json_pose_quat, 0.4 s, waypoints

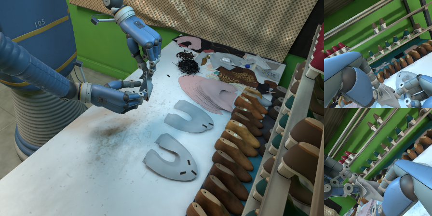R 685 48 194, 29 94 -17, 96 -29 0, 15, tips 26 46 198, 28 104 200, 11 70 120, -18 65 106. L 693 74 280, 30 -8 -95, -95 3 -30, 0, tips 26 -71 195, 29 -96 198, 11 -72 101, -19 -68 90. Camera 1125 -634 916, -30 63 -72, 85 52 11
{"right": {"position": [0.685, 0.048, 0.194], "rotation": [0.383, -0.615, -0.455, -0.518], "gripper": 0.015, "thumb": [0.026, 0.046, 0.198], "index": [0.028, 0.104, 0.200], "middle": [0.011, 0.070, 0.120], "ring": [-0.018, 0.065, 0.106]}, "left": {"position": [0.693, 0.074, 0.280], "rotation": [0.082, -0.683, 0.713, -0.134], "gripper": 0.000, "thumb": [0.026, -0.071, 0.195], "index": [0.029, -0.096, 0.198], "middle": [0.011, -0.072, 0.101], "ring": [-0.019, -0.068, 0.090]}}

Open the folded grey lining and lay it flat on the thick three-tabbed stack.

{"right": {"position": [0.686, 0.051, 0.194], "rotation": [0.382, -0.615, -0.455, -0.519], "gripper": 0.010, "thumb": [0.026, 0.053, 0.197], "index": [0.028, 0.101, 0.200], "middle": [0.011, 0.070, 0.119], "ring": [-0.018, 0.064, 0.106]}, "left": {"position": [0.693, 0.073, 0.280], "rotation": [0.082, -0.683, 0.712, -0.139], "gripper": 0.001, "thumb": [0.030, -0.094, 0.185], "index": [0.033, -0.071, 0.189], "middle": [0.011, -0.071, 0.102]}}
